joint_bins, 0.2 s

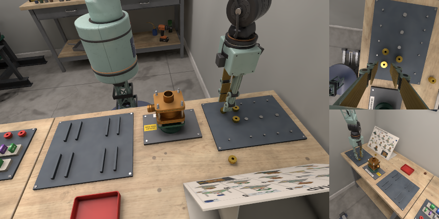R joints 51 49 106 0 25 -51, 502 -590 64, 0 0 -100, -1 -100 0, 44. Torso joints 243. Camera 234 -1087 563, 4 70 -71, 99 -12 -7

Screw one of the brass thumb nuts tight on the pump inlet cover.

128 131 127 128 125 128 64 128
